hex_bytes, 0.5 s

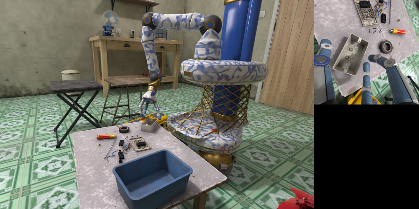R -64 346 917, -24 79 -56, -93 -3 36, 64, tips 0 -93 142, 12 7 147, -12 7 147. Camera 417, 1 29 96, 100 -3 0

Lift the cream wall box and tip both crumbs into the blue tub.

6D77F797A8008008008CD800800800800800800800800800
